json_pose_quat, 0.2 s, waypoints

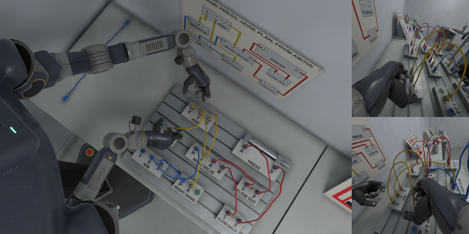R 381 -27 132, 68 36 -64, 47 -88 0, 13, tips 17 27 106, 18 67 108, 6 43 74, -10 40 66, -21 39 60. L 504 24 106, -55 -47 -69, -66 75 1, 13, tips 17 -27 106, 17 -67 108, 6 -44 74, -10 -40 66, -21 -39 59. Base. Camera 292 -204 1237, 10 17 -98, 87 -49 0
{"right": {"position": [0.381, -0.027, 0.132], "rotation": [0.103, -0.879, -0.221, -0.411], "gripper": 0.013, "thumb": [0.017, 0.027, 0.106], "index": [0.018, 0.067, 0.108], "middle": [0.006, 0.043, 0.074], "ring": [-0.010, 0.040, 0.066], "little": [-0.021, 0.039, 0.060]}, "left": {"position": [0.504, 0.024, 0.106], "rotation": [0.370, 0.327, -0.859, 0.133], "gripper": 0.013, "thumb": [0.017, -0.027, 0.106], "index": [0.017, -0.067, 0.108], "middle": [0.006, -0.044, 0.074], "ring": [-0.010, -0.040, 0.066], "little": [-0.021, -0.039, 0.059]}, "base": [0.000, 0.000, 0.000]}

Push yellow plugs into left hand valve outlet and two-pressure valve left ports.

{"right": {"position": [0.409, -0.023, 0.171], "rotation": [0.090, -0.876, -0.232, -0.413], "thumb": [0.018, 0.027, 0.106], "little": [-0.021, 0.039, 0.059]}, "left": {"position": [0.503, 0.039, 0.129], "rotation": [0.325, 0.373, -0.860, 0.127]}}
